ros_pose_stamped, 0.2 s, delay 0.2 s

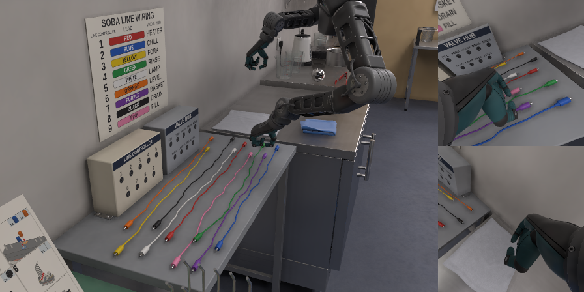R 335 -258 264, -21 1 -98, 98 0 -21, 4, tips 17 33 106, 18 61 108, 6 43 74, -10 40 66. L 251 133 55, -5 -27 -96, -99 12 2, 5, tips 17 -33 106, 18 -61 108, 6 -43 74, -10 -40 66. Base. Camera 83 1600 672, 21 -90 -39, -97 -23 0
right_pose: {position: {x: 0.3345, y: -0.2577, z: 0.2644}, orientation: {x: -0.703, y: -0.704, z: 0.072, w: 0.077}}
right_gripper: {position: 0.0045}
right_thumb: {thumb_x: 0.0173, thumb_y: 0.0329, thumb_z: 0.1062}
right_index: {index_x: 0.0179, index_y: 0.0614, index_z: 0.1075}
right_middle: {middle_x: 0.0062, middle_y: 0.0433, middle_z: 0.0741}
right_ring: {ring_x: -0.0102, ring_y: 0.0404, ring_z: 0.0662}
left_pose: {position: {x: 0.2513, y: 0.1328, z: 0.0548}, orientation: {x: 0.659, y: -0.739, z: 0.086, w: 0.111}}
left_gripper: {position: 0.0047}
left_thumb: {thumb_x: 0.0173, thumb_y: -0.0326, thumb_z: 0.1064}
left_index: {index_x: 0.0181, index_y: -0.0613, index_z: 0.1076}
left_middle: {middle_x: 0.0062, middle_y: -0.0434, middle_z: 0.0744}
left_ring: {ring_x: -0.0098, ring_y: -0.0401, ring_z: 0.0661}
base: {forward: 0.0000, left: 0.0000, turn_left: 0.000}

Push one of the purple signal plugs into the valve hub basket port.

right_pose: {position: {x: 0.3349, y: -0.2580, z: 0.2645}, orientation: {x: -0.703, y: -0.704, z: 0.072, w: 0.077}}
right_gripper: {position: 0.0047}
right_thumb: {thumb_x: 0.0174, thumb_y: 0.0324, thumb_z: 0.1067}
right_index: {index_x: 0.0174, index_y: 0.0610, index_z: 0.1080}
right_middle: {middle_x: 0.0061, middle_y: 0.0438, middle_z: 0.0742}
right_ring: {ring_x: -0.0098, ring_y: 0.0404, ring_z: 0.0663}
left_pose: {position: {x: 0.2513, y: 0.1323, z: 0.0434}, orientation: {x: 0.655, y: -0.741, z: 0.100, w: 0.112}}
left_gripper: {position: 0.0052}
left_thumb: {thumb_x: 0.0174, thumb_y: -0.0317, thumb_z: 0.1067}
left_index: {index_x: 0.0177, index_y: -0.0610, index_z: 0.1075}
left_middle: {middle_x: 0.0061, middle_y: -0.0437, middle_z: 0.0741}
left_ring: {ring_x: -0.0098, ring_y: -0.0405, ring_z: 0.0662}
